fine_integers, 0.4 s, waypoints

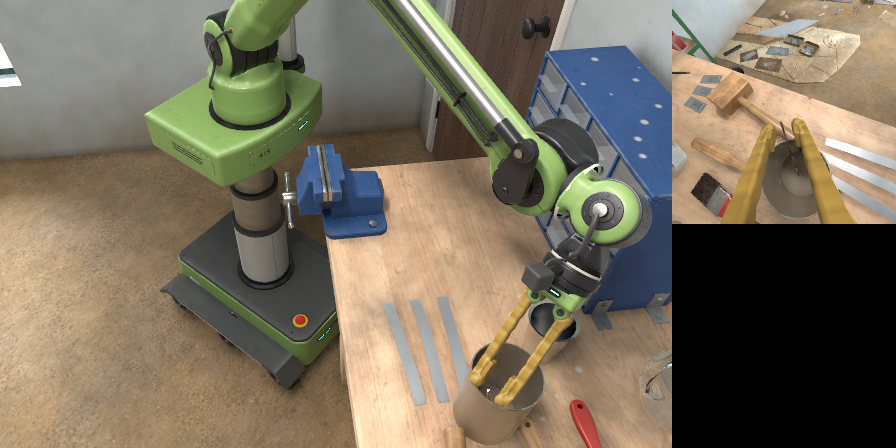R 877 -386 186, -9 -63 -77, -99 15 -1, 22. Camera 920 -763 844, -42 53 -74, 79 62 -1
87695,-38557,18597,16677,-19378,6081,2210

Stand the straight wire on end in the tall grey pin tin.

87682,-38421,18884,16684,-19394,6077,2800
